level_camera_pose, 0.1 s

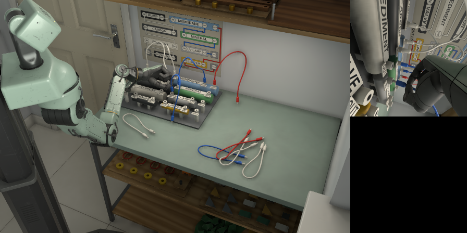R -64 1118 1549, 82 43 -37, 44 -7 90, 0, tips 23 51 130, 25 68 132, 8 54 76, -13 52 68. Base. Camera 1249, -3 65 76, 100 4 0
R484780637582543463544493590000t500500500i500500500m500500500r500500500 B500500500

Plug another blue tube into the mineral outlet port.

R484781637582543463544493590000t504525482i505476483r500500501
